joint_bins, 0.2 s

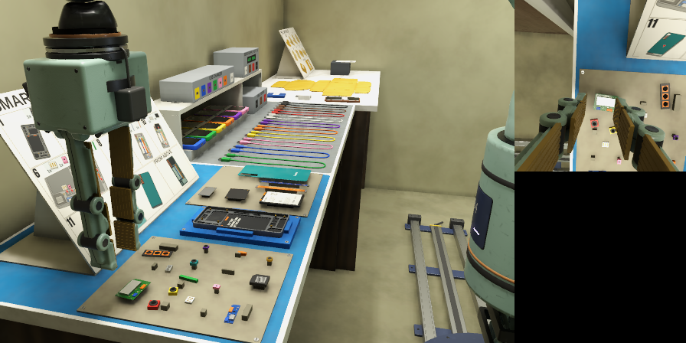R joints -39 44 92 0 44 42, 688 527 892, 0 0 -100, -7 -100 0, 40. Torso joints 78. Camera 363 976 1181, 26 -90 -35, -96 -27 -1

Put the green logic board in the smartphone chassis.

129 128 132 128 124 127 58 128
